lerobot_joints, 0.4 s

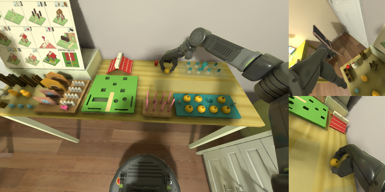R joints 98 31 -89 65 110 -58 -38, 647 -119 825, 0 0 -100, 41 91 0, 28, tips 15 24 124, 24 68 125, 6 67 125, -10 40 66, -21 39 60. L joints 121 84 -91 74 51 -96 67, 417 723 957, 0 0 -100, -8 -100 0, 96, tips 15 12 123, 21 -106 124, 4 -106 125, -13 -107 122, -28 -104 102. Torso joints 169. Base. Camera 165 4 1237, 57 2 -82, 2 -100 0
{"right_j1.pos": 98.1, "right_j2.pos": 31.1, "right_j3.pos": -88.8, "right_j4.pos": 65.2, "right_j5.pos": 109.8, "right_j6.pos": -58.0, "right_j7.pos": -38.0, "right_grip.pos": 30, "right_thumb_x.pos": 15.0, "right_thumb_y.pos": 24.3, "right_thumb_z.pos": 124.4, "right_index_x.pos": 23.9, "right_index_y.pos": 68.0, "right_index_z.pos": 125.3, "right_middle_x.pos": 6.4, "right_middle_y.pos": 67.4, "right_middle_z.pos": 125.5, "right_ring_x.pos": -9.8, "right_ring_y.pos": 40.3, "right_ring_z.pos": 66.3, "right_little_x.pos": -21.4, "right_little_y.pos": 39.0, "right_little_z.pos": 59.6, "left_j1.pos": 121.0, "left_j2.pos": 84.2, "left_j3.pos": -91.0, "left_j4.pos": 74.5, "left_j5.pos": 50.9, "left_j6.pos": -96.3, "left_j7.pos": 66.9, "left_grip.pos": 100, "left_thumb_x.pos": 15.1, "left_thumb_y.pos": 12.0, "left_thumb_z.pos": 123.1, "left_index_x.pos": 21.1, "left_index_y.pos": -105.7, "left_index_z.pos": 124.2, "left_middle_x.pos": 4.0, "left_middle_y.pos": -106.2, "left_middle_z.pos": 125.3, "left_ring_x.pos": -12.5, "left_ring_y.pos": -106.9, "left_ring_z.pos": 121.6, "left_little_x.pos": -28.1, "left_little_y.pos": -104.4, "left_little_z.pos": 102.2, "t1.pos": 168.9, "forward.pos": 0.0, "left.pos": 0.0, "turn_left.pos": 0.0}

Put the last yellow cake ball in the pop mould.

{"right_j1.pos": 98.9, "right_j2.pos": 31.1, "right_j3.pos": -88.7, "right_j4.pos": 65.6, "right_j5.pos": 109.6, "right_j6.pos": -58.4, "right_j7.pos": -36.7, "right_grip.pos": 13, "right_thumb_x.pos": 15.1, "right_thumb_y.pos": 29.8, "right_thumb_z.pos": 123.6, "right_index_x.pos": 23.9, "right_index_y.pos": 66.0, "right_index_z.pos": 125.3, "right_middle_x.pos": 6.4, "right_middle_y.pos": 66.3, "right_middle_z.pos": 125.1, "right_ring_x.pos": -9.7, "right_ring_y.pos": 40.3, "right_ring_z.pos": 61.6, "right_little_x.pos": -20.5, "right_little_y.pos": 39.0, "right_little_z.pos": 56.2, "left_j1.pos": 121.0, "left_j2.pos": 84.2, "left_j3.pos": -91.0, "left_j4.pos": 74.5, "left_j5.pos": 50.9, "left_j6.pos": -96.3, "left_j7.pos": 66.9, "left_grip.pos": 100, "left_thumb_x.pos": 15.1, "left_thumb_y.pos": 12.0, "left_thumb_z.pos": 123.1, "left_index_x.pos": 21.1, "left_index_y.pos": -105.7, "left_index_z.pos": 124.2, "left_middle_x.pos": 4.0, "left_middle_y.pos": -106.2, "left_middle_z.pos": 125.3, "left_ring_x.pos": -12.5, "left_ring_y.pos": -106.9, "left_ring_z.pos": 121.6, "left_little_x.pos": -28.1, "left_little_y.pos": -104.4, "left_little_z.pos": 102.2, "t1.pos": 169.0, "forward.pos": 0.1, "left.pos": 0.2, "turn_left.pos": 0.0}
